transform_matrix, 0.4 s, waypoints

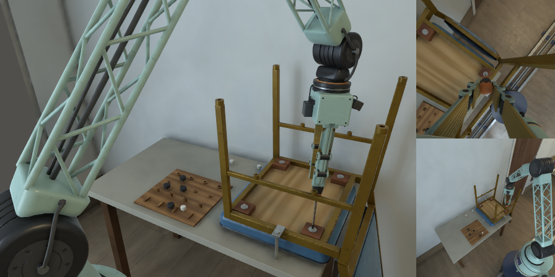R 255 -650 283, -6 9 -99, -94 32 9, 32. Base. Camera -447 -189 803, 87 -20 -44, -25 -97 -6
matrix: -0.329 -0.942 -0.064 0.255 -0.942 0.322 0.094 -0.650 -0.068 0.091 -0.994 0.283; gripper: 0.032
base: 0.000 0.000 0.000

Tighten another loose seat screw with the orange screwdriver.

matrix: -0.851 -0.523 -0.043 0.257 -0.525 0.847 0.082 -0.652 -0.007 0.093 -0.996 0.280; gripper: 0.000
